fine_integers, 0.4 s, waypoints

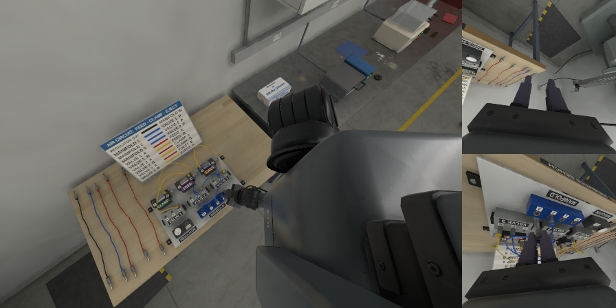R 198 -191 129, 55 -17 -82, 27 96 -2, 12. L 301 277 215, 68 -1 -73, 18 97 16, 31. Base. Head -87 67. Camera 163 -58 965, 2 -39 -92, -100 -5 0
19832,-19086,12895,3385,25151,-1393,1242,30113,27661,21511,2985,23715,1043,3122,0,0,0,-15186,11732

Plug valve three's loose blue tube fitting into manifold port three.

20652,-19443,11895,3349,25173,-1364,0,30106,27672,21604,2989,23713,1040,3122,9,0,0,-15186,11732
